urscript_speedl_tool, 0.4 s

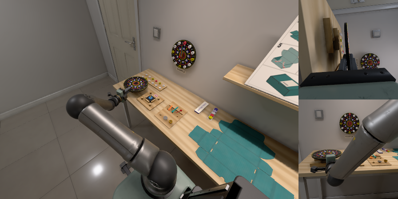R -168 597 706, 54 1 84, 1 -100 1, 8. Base. Camera 673, 0 72 70, 100 0 0

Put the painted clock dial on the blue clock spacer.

speedl(in_tool([-0.198, 0.033, -0.044, 0.00, -0.64, 0.01]), a=5)
rq_move(255)
set_base([0.000, 0.000, 0.000])
